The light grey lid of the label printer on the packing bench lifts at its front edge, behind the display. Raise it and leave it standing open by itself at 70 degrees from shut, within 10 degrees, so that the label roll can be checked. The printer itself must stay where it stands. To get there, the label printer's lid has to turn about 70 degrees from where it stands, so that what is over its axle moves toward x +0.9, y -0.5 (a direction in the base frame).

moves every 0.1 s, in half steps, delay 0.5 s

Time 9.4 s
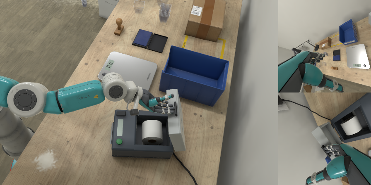C555 R530640335598482497518598499064t510492581i514569582m502569583r492570580l481569568e441627329 L463594410500600500410500455063t510508581i514431582m503430583r492430580l481431568e400582417

R490498501
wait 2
R478490502
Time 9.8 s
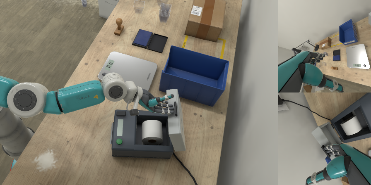C555 R530640335598482497518598499064t510492581i514569582m502569582r492570580l481569568e441627329 L463594410500600500410500456063t510508581i514431582m503430583r492430580l481431568e400582417

R461482502
R436474502
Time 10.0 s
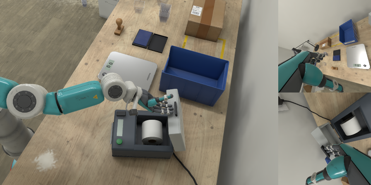C555 R530640335598482497518598499064t510492581i514569582m502569582r492570580l481569568e440628328 L463594410500600500410500455063t510508581i514431582m503430583r492430580l481431568e400582417

R416468501
R403468502
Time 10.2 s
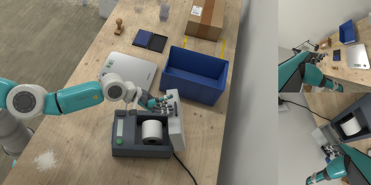C555 R530640335598482497518598499064t510492581i514569582m502569582r492570580l481569568e440628328 L463594410500600500410500456063t510508581i514431582m503430583r492430580l481431568e400582417

R404474504
R421482506
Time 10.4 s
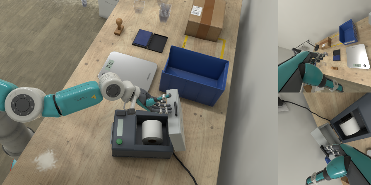C555 R527639335598482497518598499064t510492581i514569582m502569582r492570580l481569568e439629326 L463594410500600500410500455063t510508581i514431582m503430583r492430580l481431568e400582417

R441488505
R468494502
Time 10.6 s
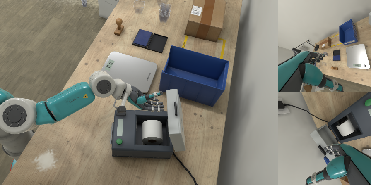C555 R520636335598482497518598499064t510492581i514569582m502569582r492570580l481569568e436630319 L463594410500600500410500455063t510508581i514431582m503430583r492430580l481431568e400582417

hold
R496498501
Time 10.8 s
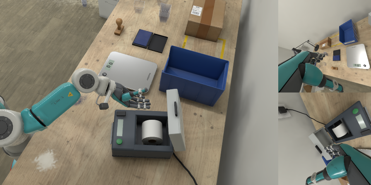C555 R510633335598482497518598499064t510492581i514569582m502569582r492570580l481569568e432630311 L463594410500600500410500456063t510508581i514431582m503430583r492430580l481431568e400582417

hold
hold
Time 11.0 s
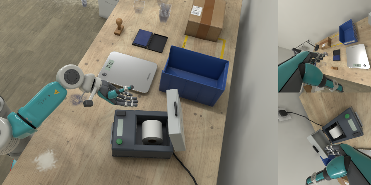C555 R503631336598482497518598499064t510492581i514569582m502569582r492570580l481569568e428627305 L462594410500600500410500456063t510508581i514431582m503430583r492430580l481431568e400582417

hold
hold
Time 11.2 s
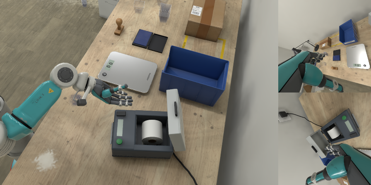C555 R500631336598482497518598499064t510492581i514569582m502569582r492570580l481569568e427626303 L463594410500600500410500456063t510508581i514431582m503430583r492430580l481431568e400582417

R500498498
hold
R498498500
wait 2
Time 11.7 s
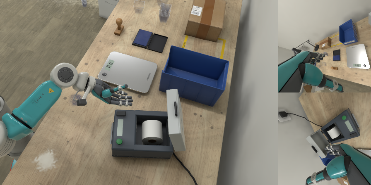C555 R500631336598482497518598499064t510492581i514569582m502569582r492570580l481569568e427626303 L463594410500600500410500455063t510508581i514431582m503430583r492430580l481431568e400582417

hold
hold
